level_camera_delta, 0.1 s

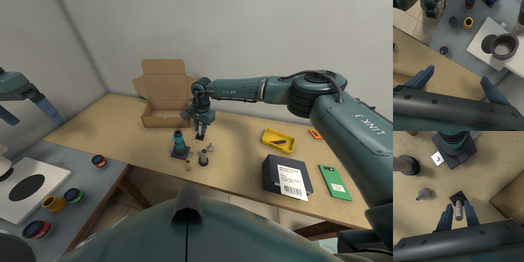R 18 432 427, -1 100 -1, -82 0 57, 27. L -449 238 276, 0 100 0, -100 0 -5, 110. Base. Head -3 46. Camera 480, 0 72 70, 100 0 0

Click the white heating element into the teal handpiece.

R500500500500500500473 B500500500
